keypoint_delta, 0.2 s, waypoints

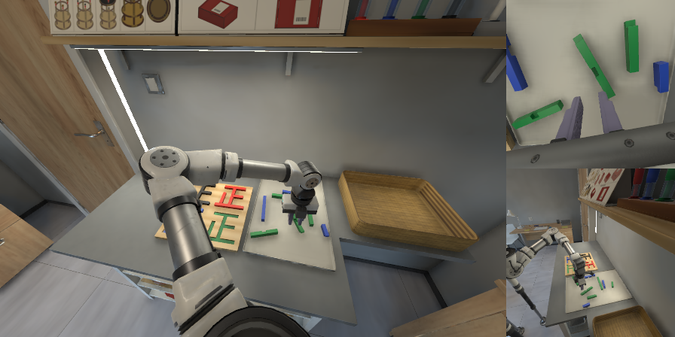R 155 538 372, 0 100 0, 100 0 -6, 24. Base. Head 3 38. Camera 599, 0 62 79, 100 0 0

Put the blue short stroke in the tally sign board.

R565501493501500501501500503 B500500500
